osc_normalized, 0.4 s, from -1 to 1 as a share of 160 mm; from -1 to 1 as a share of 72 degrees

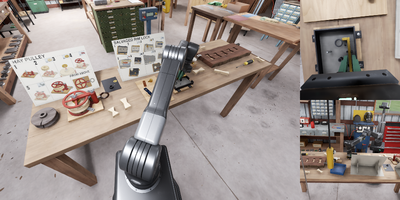R 675 -342 36, -10 28 -95, 94 33 0, 13. Base. Camera -89 -12 663, 66 -9 -74, -13 -99 0

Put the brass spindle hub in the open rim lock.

[0.000, 0.001, 0.114, 0.000, 0.000, 0.000, 0.76, 0.000, 0.000, 0.000]
